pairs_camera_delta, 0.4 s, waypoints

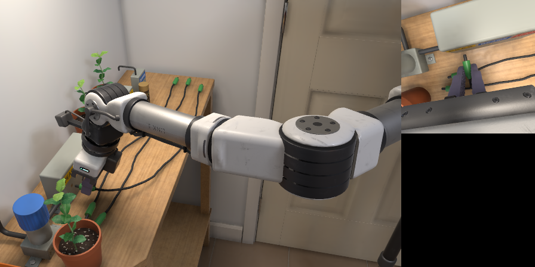R -233 109 813, -33 71 62, 21 -58 78, 13. Camera 626, 0 -80 -60

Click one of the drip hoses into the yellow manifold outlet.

position x=-11 y=-1 z=+2 rotation rx=+0.0 ry=-0.1 rz=+0.0 grip=-13
